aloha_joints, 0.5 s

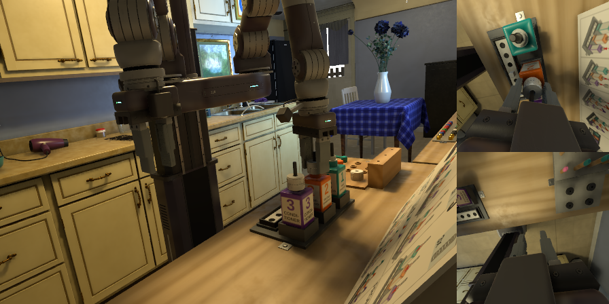R joints 39 15 33 116 0 16 -40, 285 -374 228, -1 1 -100, 1 -100 -1, 30. L joints -34 51 12 99 0 17 100, 390 -31 137, 0 0 -100, 92 -40 0, 43. Torso joints 887. Base. Camera 715 -634 347, -69 69 -23, 72 68 -11
[-0.586, 0.896, 0.215, 1.728, 0.000, 0.305, 1.749, 0.45, 0.689, 0.267, 0.575, 2.021, 0.002, 0.287, -0.705, 0.32, 0.887, 0.000, 0.000, 0.000]

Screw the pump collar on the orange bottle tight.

[-0.587, 0.884, 0.235, 1.717, -0.004, 0.305, 2.760, 0.45, 0.689, 0.267, 0.575, 2.021, 0.002, 0.287, -0.705, 0.32, 0.887, 0.000, 0.000, 0.000]
